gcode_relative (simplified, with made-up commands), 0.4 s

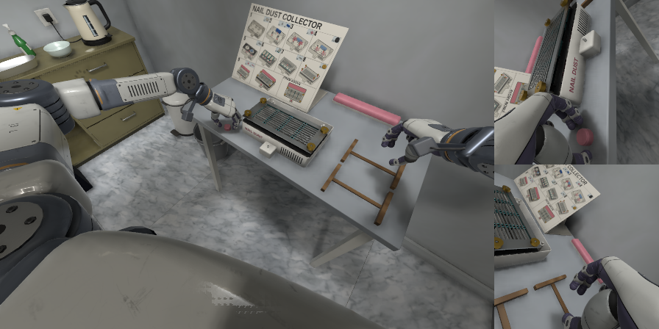R 533 -186 152, 19 6 -98, 93 31 20, 34, tips 15 22 124, 23 71 125, 6 72 125, -10 40 66, -22 39 59. L 586 308 22, 24 9 -97, -34 94 0, 38, tips 15 -20 124, 24 -73 125, 6 -73 125, -10 -40 66, -21 -39 59. Base. Head 23 54. Camera 117 28 518, 54 23 -81, 39 -92 0

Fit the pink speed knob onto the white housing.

T2 G91 G1 X-0.7 Y0.2 Z-2.2 A0.0 B0.0 C0.0 S25.6
T2 M100 (thumb) 0.1 -9.0 0.2
T2 M100 (index) -0.1 8.5 -0.1
T2 M100 (middle) 0.0 8.1 0.0
